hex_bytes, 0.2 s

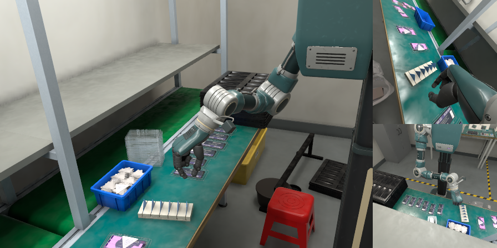R -23 510 770, 0 100 0, -96 0 -28, 4, tips 15 32 123, 16 59 125, 6 43 74, -10 40 65, -21 39 59. Base. Camera 598, -2 42 91, 100 6 0

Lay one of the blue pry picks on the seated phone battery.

8EA8557FE80680A9D2EDC8017E38107F88428118017FB80D8008008007FF7FF80D800800800
